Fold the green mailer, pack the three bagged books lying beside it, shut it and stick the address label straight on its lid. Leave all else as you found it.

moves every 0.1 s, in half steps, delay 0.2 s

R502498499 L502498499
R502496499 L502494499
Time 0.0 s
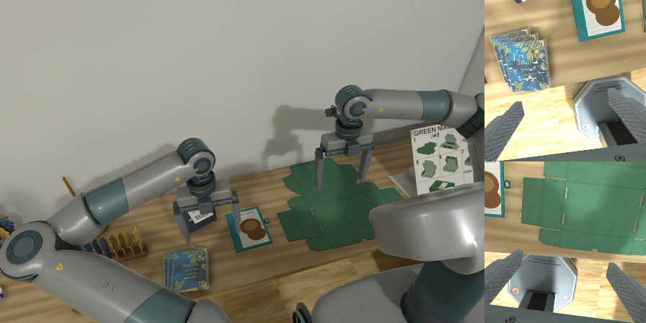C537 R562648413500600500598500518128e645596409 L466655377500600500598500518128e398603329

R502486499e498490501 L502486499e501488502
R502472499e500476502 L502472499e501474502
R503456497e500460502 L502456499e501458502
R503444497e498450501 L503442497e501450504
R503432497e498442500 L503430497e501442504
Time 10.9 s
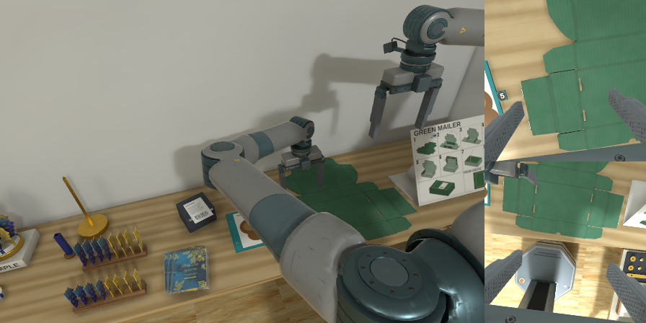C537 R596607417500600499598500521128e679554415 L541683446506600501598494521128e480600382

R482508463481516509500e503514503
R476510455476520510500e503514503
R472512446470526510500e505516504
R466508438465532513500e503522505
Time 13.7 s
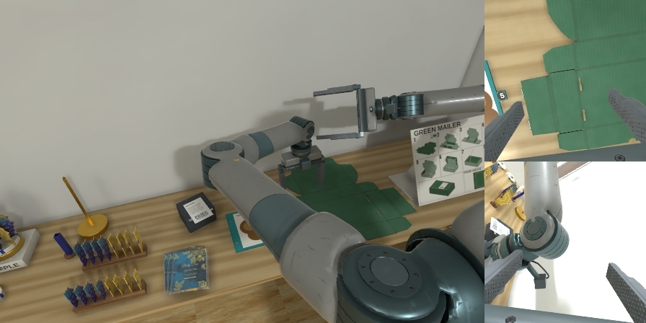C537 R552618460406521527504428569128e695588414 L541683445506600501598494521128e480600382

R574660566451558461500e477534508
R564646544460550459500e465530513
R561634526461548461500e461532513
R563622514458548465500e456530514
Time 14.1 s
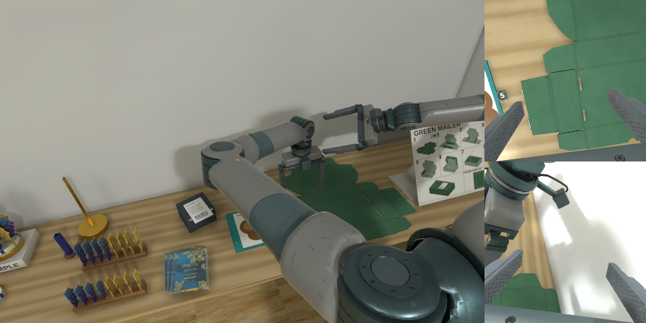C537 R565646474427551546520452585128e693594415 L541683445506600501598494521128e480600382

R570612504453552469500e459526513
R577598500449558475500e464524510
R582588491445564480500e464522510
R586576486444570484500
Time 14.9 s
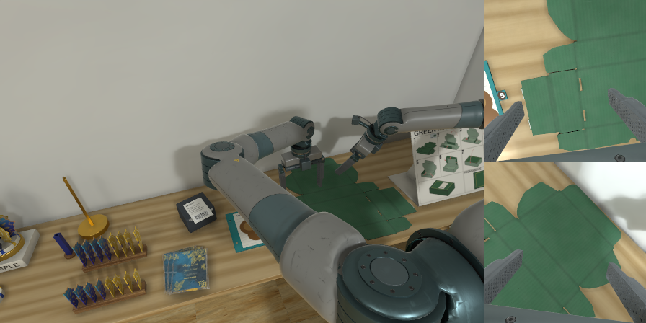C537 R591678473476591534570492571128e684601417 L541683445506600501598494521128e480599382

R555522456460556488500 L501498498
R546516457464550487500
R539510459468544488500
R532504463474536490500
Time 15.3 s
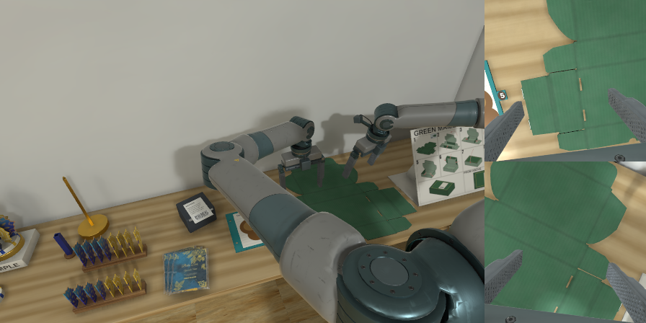C537 R601683466492599514591501540128e682601418 L541683445506600501598494521128e480599382

R526502468480530490500
R521500473484522491500
R514498479487516494500
R508498488492510498500
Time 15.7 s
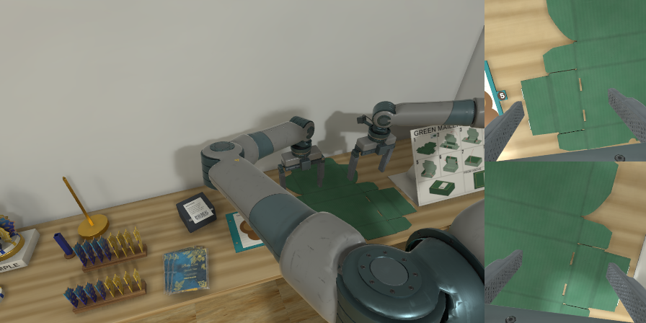C537 R606684461498600504597501525128e680602418 L541683445506600501598494521128e480600382

R502498492
hold
hold
hold
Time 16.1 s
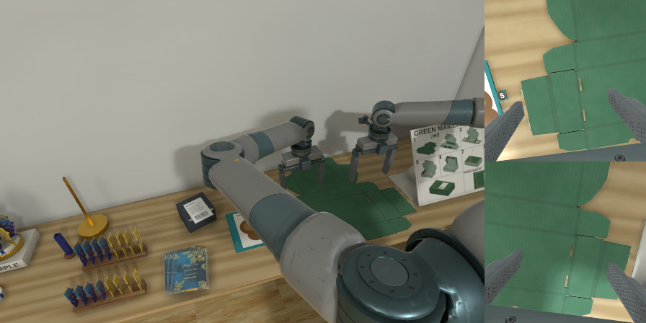C537 R606684460500600500598500521128e680602418 L541683445506600501598494521128e480600382

hold
hold
R501496496
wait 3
R496504501500500500460 L498504501500500500460
R483534516501500498460 L494538521500500500460
R465570533501500498460 L489578543500500500460
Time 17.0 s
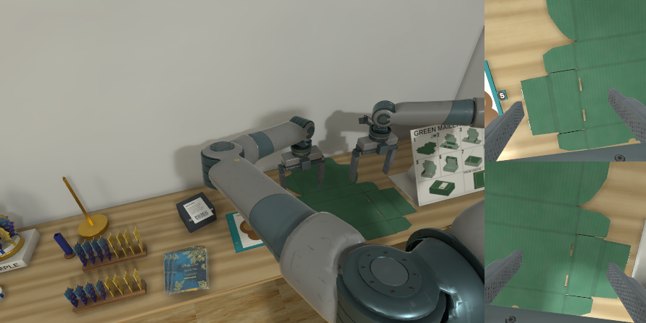C537 R607684460500600500598500521120e680602418 L540683446506600501598494521117e480600382

R453600547501500498481 L487610557500500500482
R449608552 L484620560
R461604541 L489612545e569564514
R474590524502500501500 L493594523
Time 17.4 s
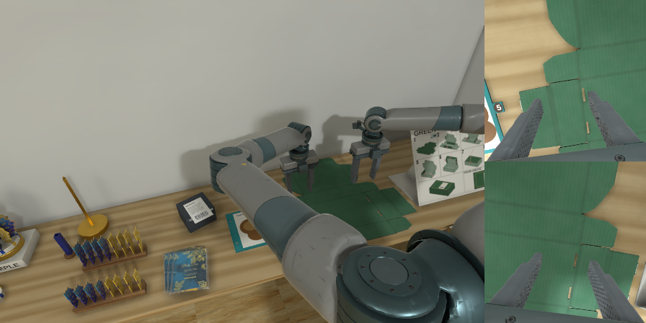C537 R600698467500600499598500521070e668610419 L539699454506600500598494521070e488609385

R489558509 L498558508
R495528503 L498528499
hold
hold
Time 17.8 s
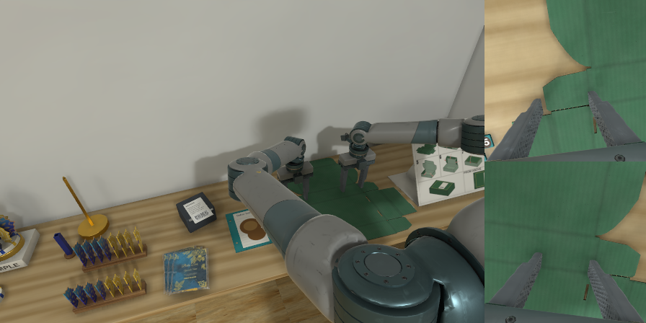C537 R597710470500600499598500521070e660617418 L538711457506600501598494521070e495616386

hold
R501498498
R498502499 L498496501
R494510505 L494490507
R492518506 L491496508
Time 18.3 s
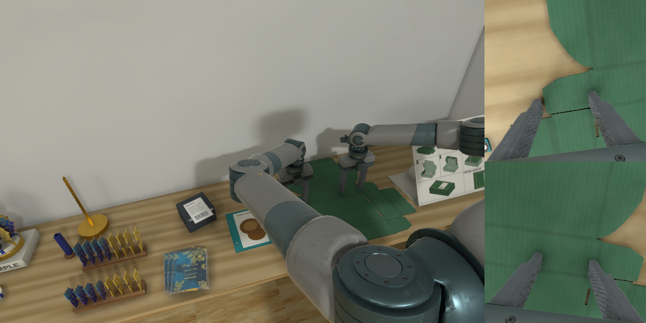C537 R596710470500600500598500521070e660617418 L538711457506600501598494521070e494616385

R493524504 L494510505
R496524501 L500520500
R499522498 L504516499
R501522496 L510506501
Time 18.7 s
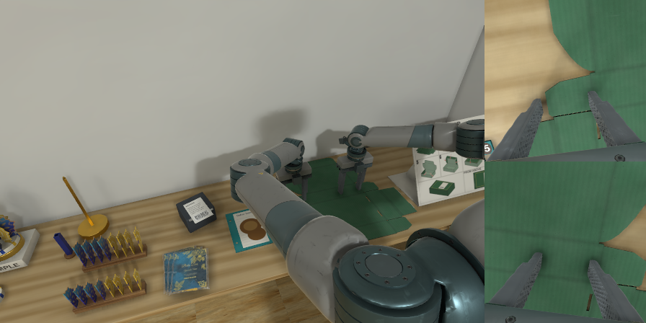C537 R595713471500600500598500521070e657619418 L537713459506600501598494521070e496617386

L512502501
L513500504
L512500503
L510498503500500500500
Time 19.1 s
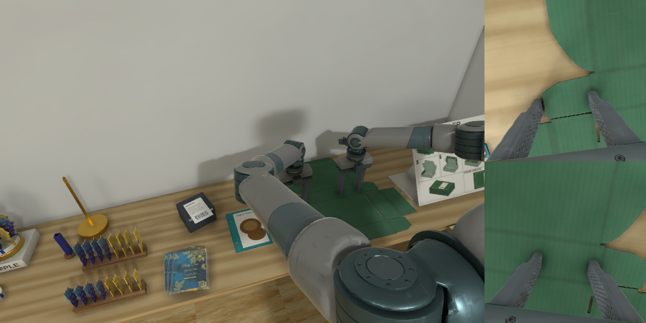C537 R595713471500600500598500521070e656620418 L538713459506600501598494521070e498618386

L510494503
R501522496 L510486501
L510478501
L512470501
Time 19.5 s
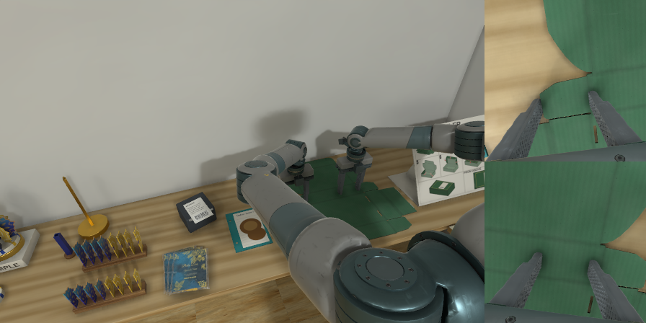C537 R595713471500600500598500521070e656620418 L538713459505600501598495521071e499617387

L516462503
L524456505
L529452507
L539452507501500496500
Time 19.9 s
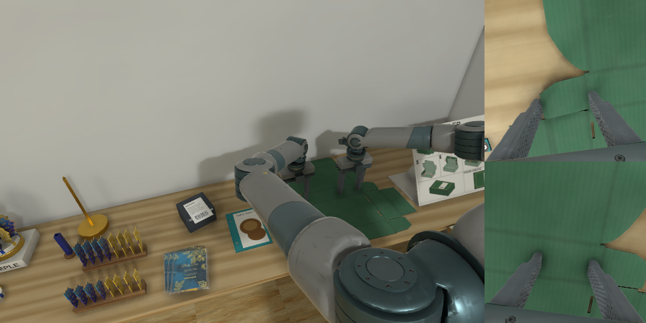C537 R595713471500600500598500521070e656620418 L539707459505600501598495521071e498615387

L547454510502500492500e513476512
L557456513503500488500
L563462512504502480500
L567472513505502474500
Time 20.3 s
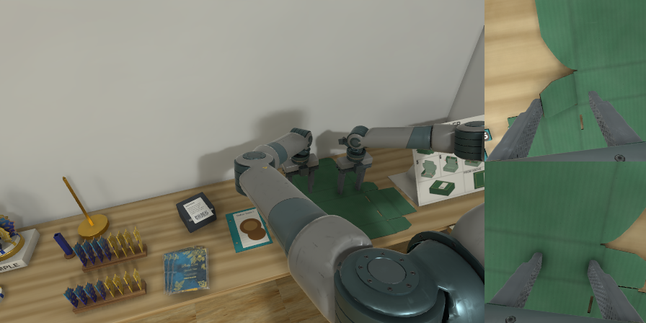C537 R595713471500600500598500521070e656620418 L545699460506600501597494522071e499610389

L567482513508502467500
L564492515509500463500
L561504514509500461500
L553516511509500463500
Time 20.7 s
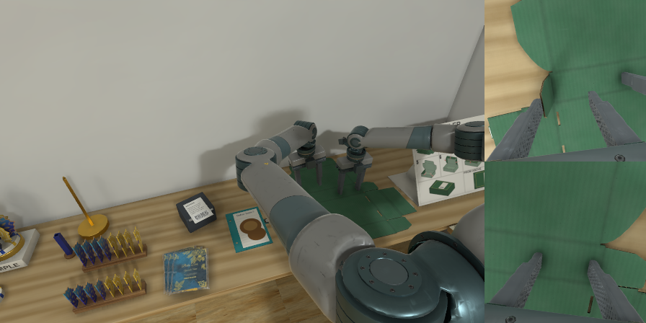C537 R595713471500600500598500521070e655620418 L554694462518598504596481521070e498611389

L543530511507500469500
L531542507505500474500
L519548506
L508552500
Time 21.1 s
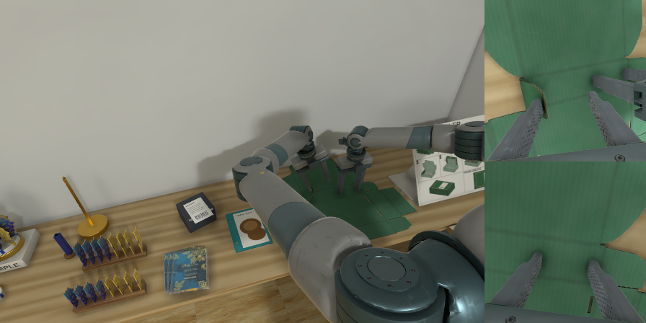C537 R595713471500600500598500521070e656620418 L564697465538592508590461519070e498618386

L504548499e520524497
L502538501
L504530501
L500504500500500508500
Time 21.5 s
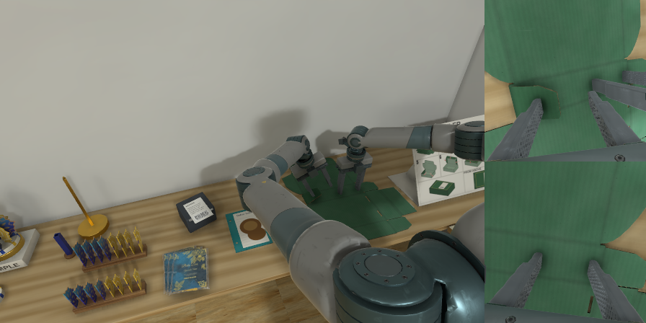C537 R595713471500600500598500521070e656620418 L565705465541591509589458519070e500623385

L492464498496500520500
L485428495493500531500
L485408495491500537500
R505500497e499494502 L487420496491500539500
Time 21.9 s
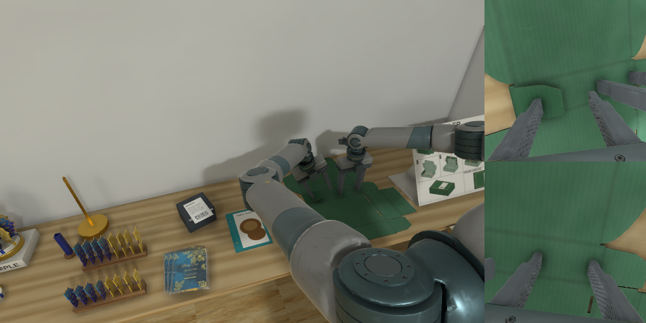C537 R595713471500600500598500521070e656620418 L564702464533594507592466519070e501619387

R511460499e519474506 L488446499491500537500
R536438504499500502500e545462509 L490480497492500533500
R571434513501500504500e574462503 L491502495492500533500
R604456516498500508500 L494526492494500527500
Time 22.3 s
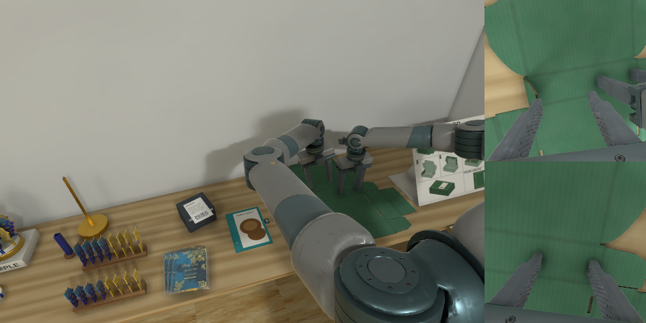C537 R597710472500600500598500521070e659616419 L562692465512599503597487521070e508608392

R621478521498500508500 L498554493497500518500
R607504519498500508500 L497578495
R573534513 L497590497e551550496
R538544507 L497574497
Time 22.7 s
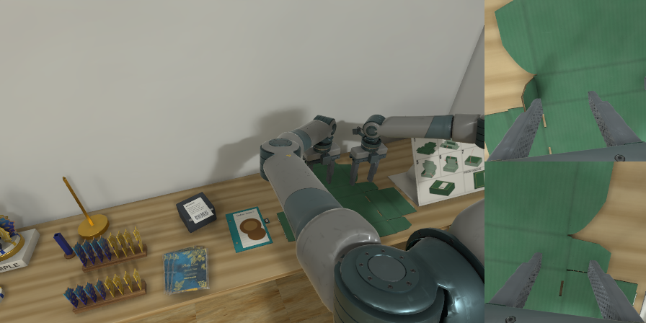C537 R615704476495600499598505521070e675613417 L561700464500600500598500521070e517610393

R515532500 L497544497
L497516497502500501500
hold
R501498496500500500500 L499500496
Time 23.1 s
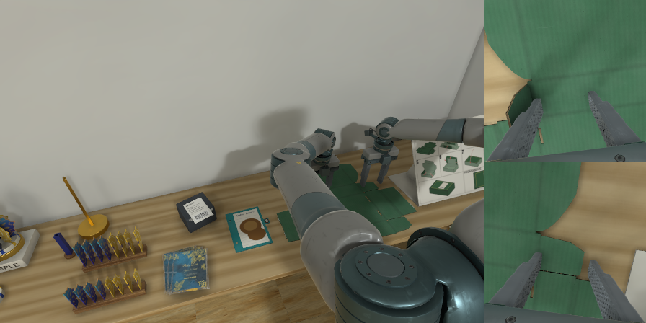C537 R620710477494600499598506521070e677616416 L561709464500600500598500521070e521615393

hold
hold
hold
R497498497
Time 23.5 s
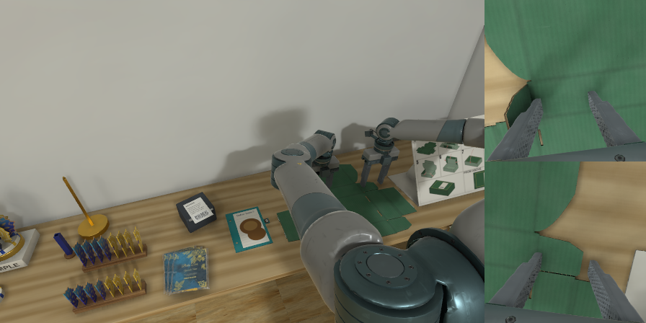C537 R620710477494600499598506521070e677616415 L561710464500600500598500521070e522615393

L497496495
R495498496
hold
hold
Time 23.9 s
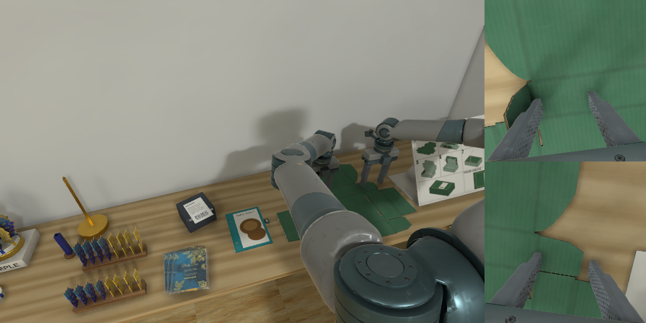C537 R620710477494600499598506521070e677616416 L561709464500600500598500521070e521615393

hold
hold
L497510495
R499500498 L497522495
R499510498 L497530495
